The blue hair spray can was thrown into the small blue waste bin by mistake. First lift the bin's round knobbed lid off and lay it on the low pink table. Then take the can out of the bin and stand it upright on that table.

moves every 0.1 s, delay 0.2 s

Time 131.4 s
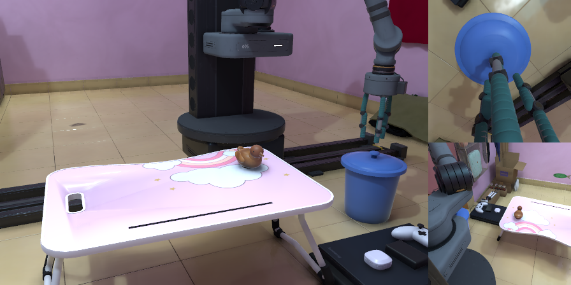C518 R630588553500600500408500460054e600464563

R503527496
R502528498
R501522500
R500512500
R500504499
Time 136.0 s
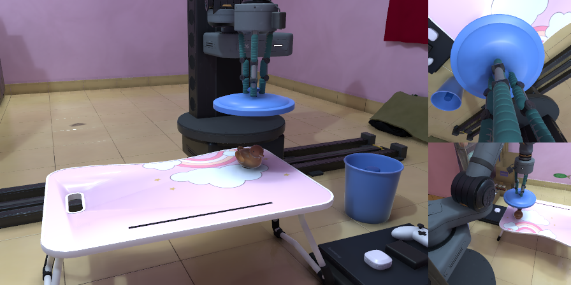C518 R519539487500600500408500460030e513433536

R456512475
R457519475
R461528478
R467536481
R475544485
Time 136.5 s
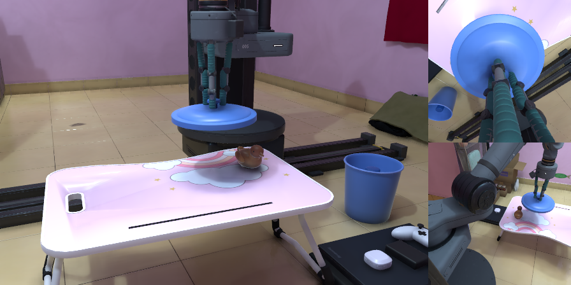C518 R495547474500600501408501460030e501447526

R482548489
R490547493
R496543496
R499532497
R501520499
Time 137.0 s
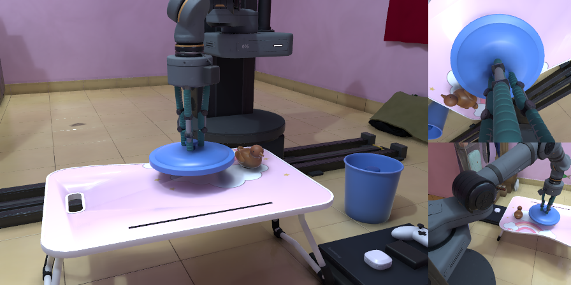C518 R486571469500600501408500460030e495466518

R502508500
R501502500
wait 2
R501501500
R501503500
R500504500
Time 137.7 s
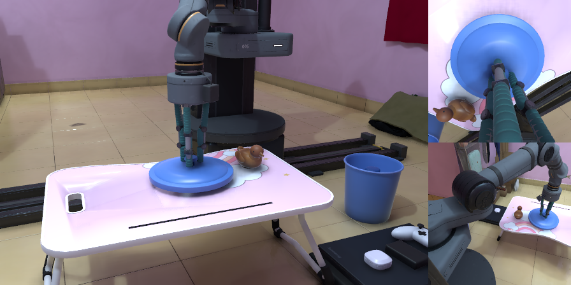C518 R486576468500600500408500460030e495470517

R500505500
R500505500
R500506500
R500506500
R500500500
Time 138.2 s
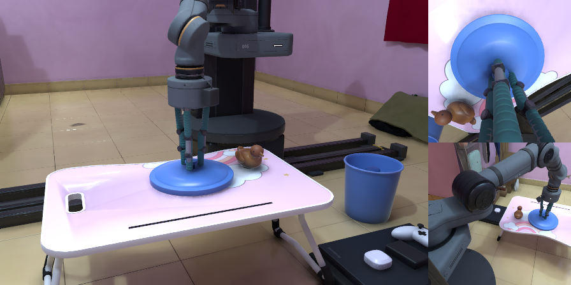C518 R486579468499600500408499460030e495472516

hold
hold
hold
hold
hold
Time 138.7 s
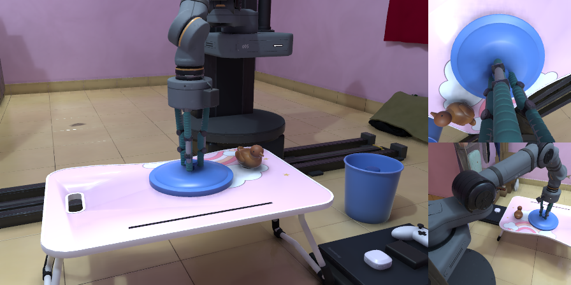C518 R486579468499600500408499460030e495472516

R500500500500500500522
hold
R501500500500500499500
hold
hold
hold
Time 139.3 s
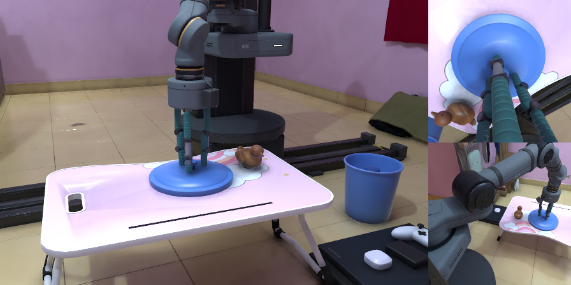C518 R487579468500600500408500460052e495472516

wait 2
R500493500
R501485500
R504472503
R511464507
R524464513
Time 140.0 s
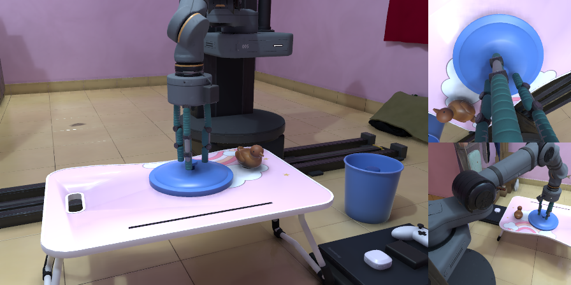C518 R487574469500600500408500460052e496466518

R536471520501500500504
R544480525
R547487527501500500505
R549493528
R548496527501500500503
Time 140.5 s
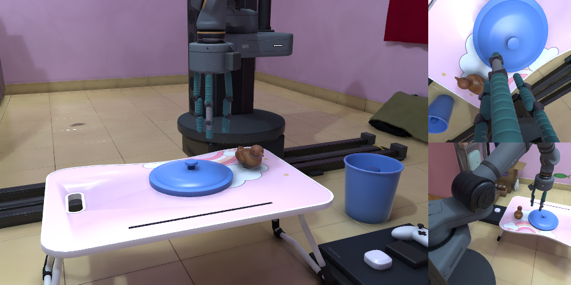C518 R504559478500600499408500460057e507446525

R548499527
R548501528
R548503528
R548504527501500500505
R548505527
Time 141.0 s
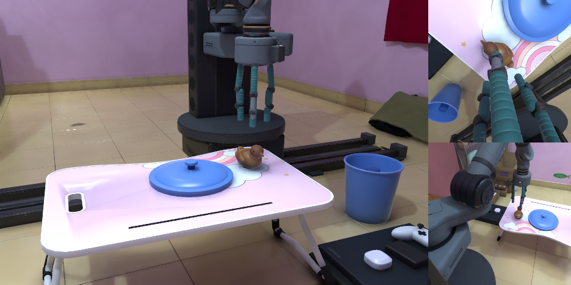C518 R530558493500600499408499460062e524438531

R548505527501500500505
R548505527
R548505527e533502512
R548505526
R547505526500500499504
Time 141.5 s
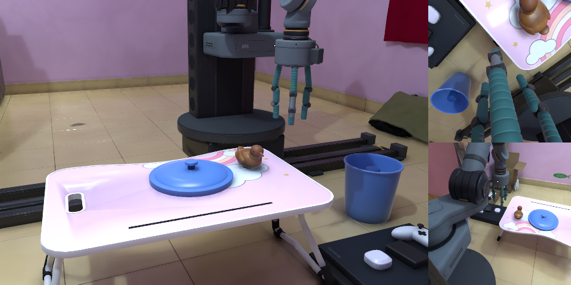C518 R557560509499600500408499461070e544437537

R548506527
R548506527
R548507527
R548508526
R547510526
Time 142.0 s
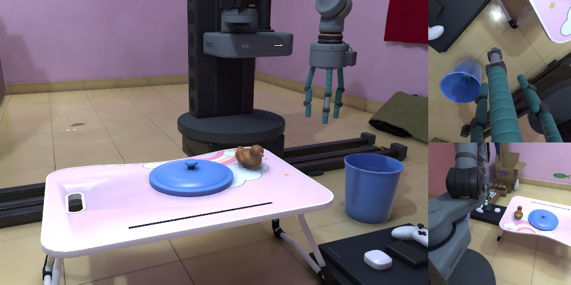C518 R583564524500600500408500461074e564439546

R547512526500500500500
R546516526
R545519525
R543523523
R541528522
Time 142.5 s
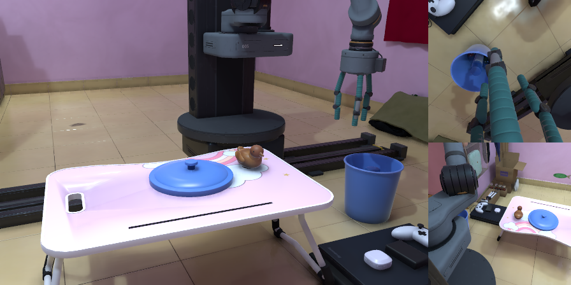C518 R609571538499600500408499461074e586447555

R537534520
R532539517
R523543512
R514542507
R507532503
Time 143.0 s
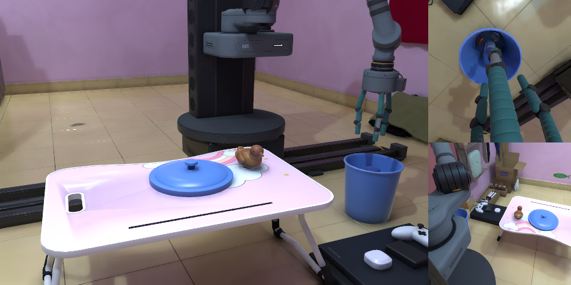C518 R629589550499600500408499461074e604466561

R503520500
R500509499
hold
hold
hold
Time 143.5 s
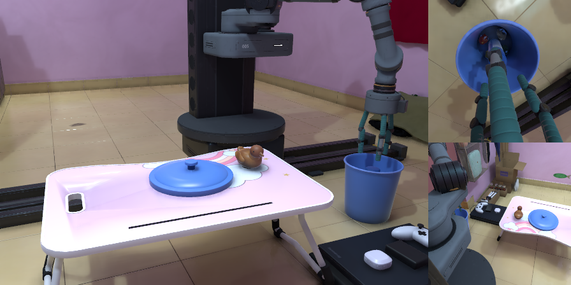C518 R631601551500600500408500461074e606475562

hold
R500506499
R501514499500500500497
R501525500
R501535500500500500495
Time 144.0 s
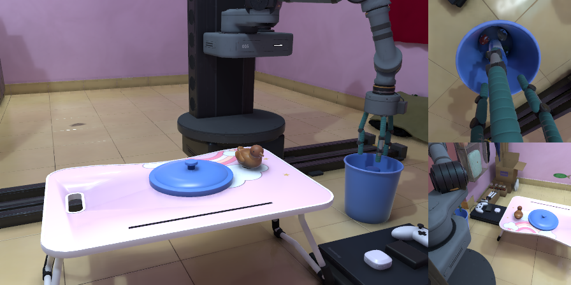C518 R631604551500600500408500461074e607478561

R500541500
R500542500500500499492
R500541500499499499500
R500538500499499499493
R501528500
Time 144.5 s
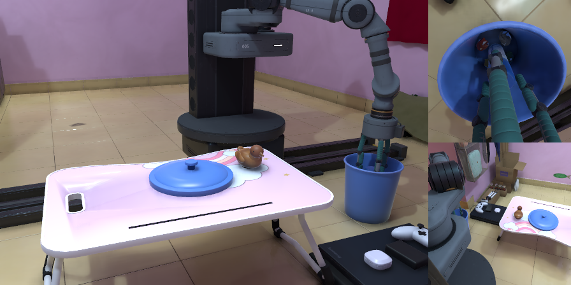C518 R631625551499600500408499460061e608499562

R501518499
R501508499
hold
R500500500
R500500500500500500479
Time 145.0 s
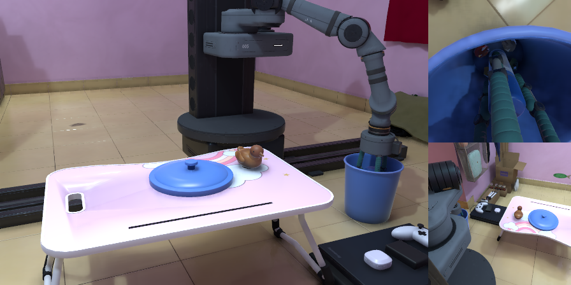C518 R632634551500600500408500460058e607508563

hold
R500500500
hold
hold
hold
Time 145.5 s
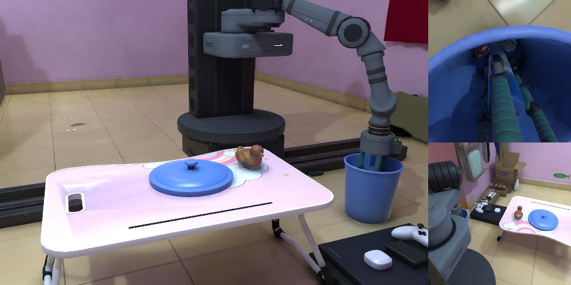C518 R632634551500600500408500460047e607508563

hold
hold
R500494500
R500485500
R501471500
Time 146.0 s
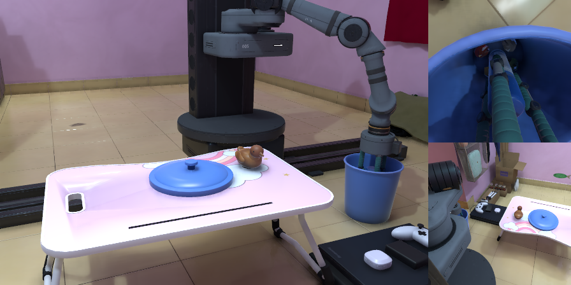C518 R632633551500600500408500460046e607507562

R500459500
R500450500
R500446500
R500445500
R499445500e488453502
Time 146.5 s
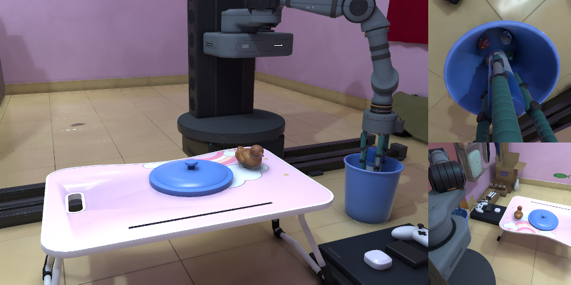C518 R632611551501600499408501460046e608484561

R498446498e485455502
R495446496
R487451488
R478458479
R470469471
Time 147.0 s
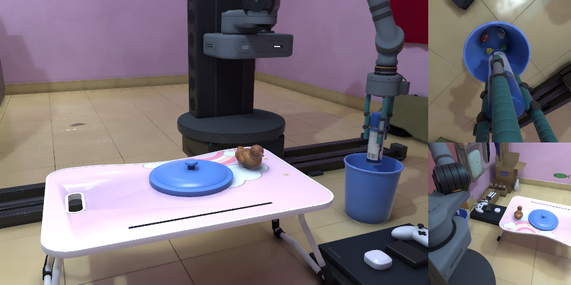C518 R629582549501600499408500460046e599459562

R465477467
R462482464
R462484464
R462485465
R462485464
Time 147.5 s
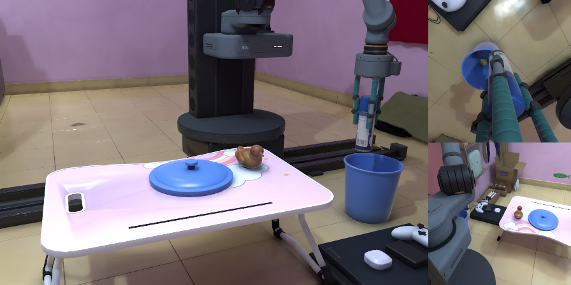C518 R610569531500600500408500460046e582447550

R462484464
R462485464
R462485464
R462485464
R462484464
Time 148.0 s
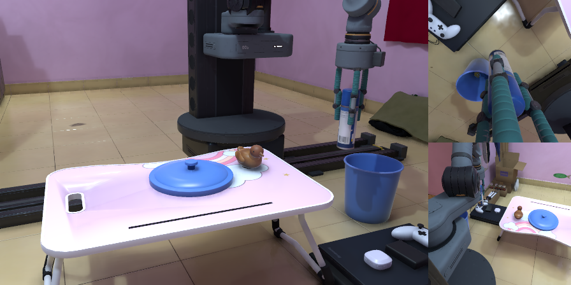C518 R589561511500600500408500460046e564443540

R462485464
R462485464
R463485464500500500500
R462486464
R462488464
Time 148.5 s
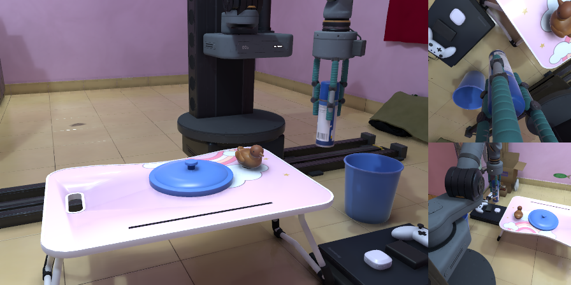C518 R569552491500600500408500460046e548442532

R461491463
R462496463
R466505467
R472513473
R483515483
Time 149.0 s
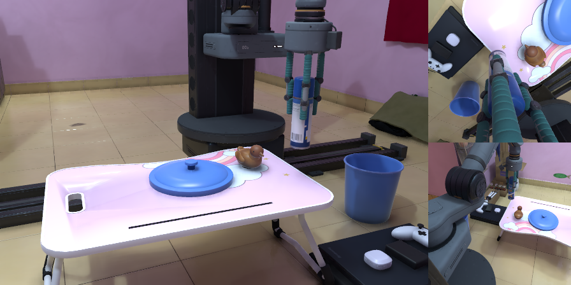C518 R548550471500600501408500460046e536450522

R493513492
R499508498
hold
hold
hold
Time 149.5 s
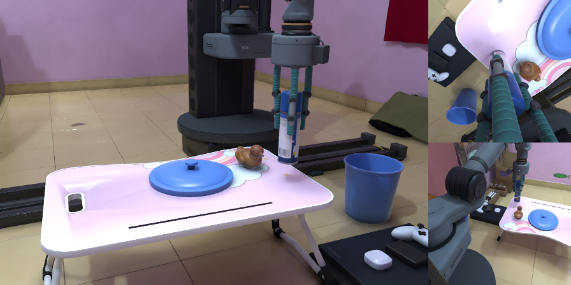C518 R543555467499600500408499460046e534456519

R500506500
R500513500
R500519500
R500522500
R500519500
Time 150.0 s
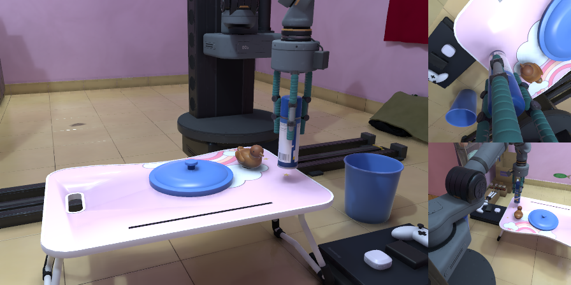C518 R543560467499600500408500460046e534459517

R500514500
R500508500
R500506500
hold
hold
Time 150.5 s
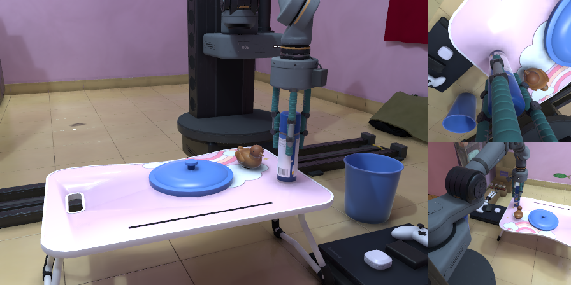C518 R543568467499600500408499460046e534463516

R500502500500500499523
hold
hold
hold
hold
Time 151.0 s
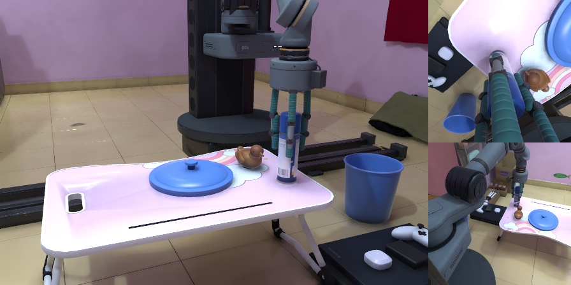C518 R543568467500600500408500460062e534463516

hold
R500499500500500500504
R500494500
R500487500500500500513
R500474500
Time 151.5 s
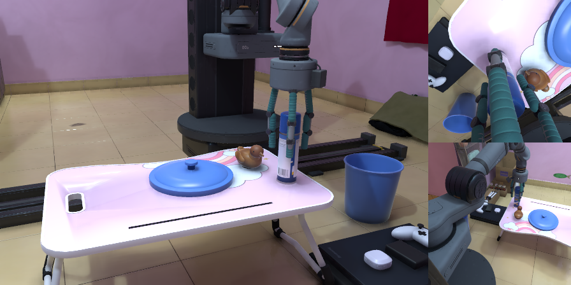C518 R543567467500600500408500460074e534463516

R500463500500500500524
R500454500
R500450502501500500529
R500449507
R499451513501500501524
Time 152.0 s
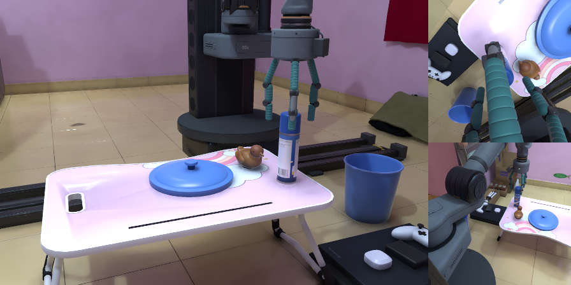C518 R543546467500600499408500460105e533451521

R498457519
R498465523
R498477520501500500500
R498488514
R499496507e495495503
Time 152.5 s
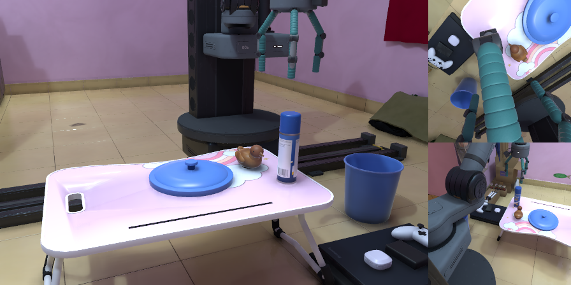C518 R542525476500600499408499460128e531435532

hold
hold
hold
hold
hold
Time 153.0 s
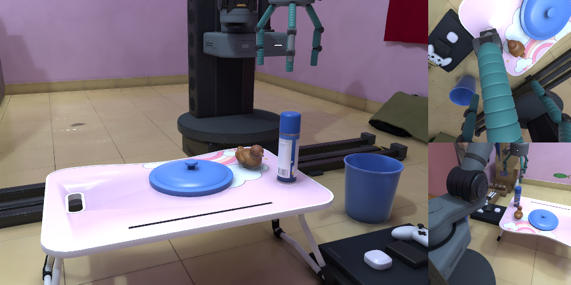C518 R542524478500600500408500460128e530434533

hold
hold
hold
hold
hold
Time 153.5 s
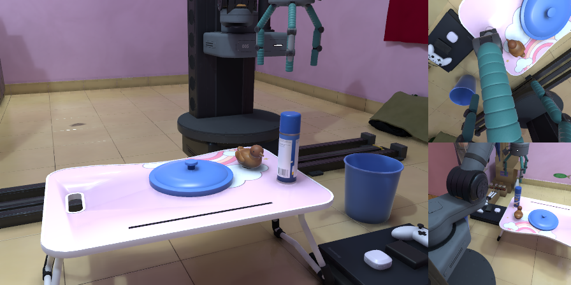C518 R542524478500600500408500460128e530434533

hold
hold
hold
hold
hold
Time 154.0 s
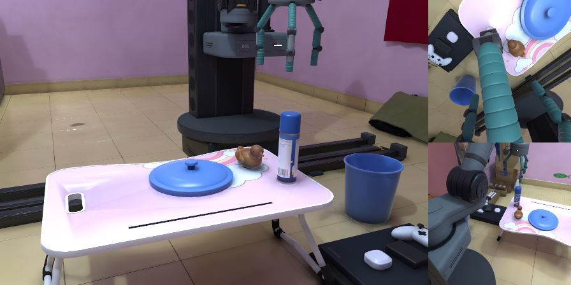C518 R542524478500600500408500460128e530434533

done
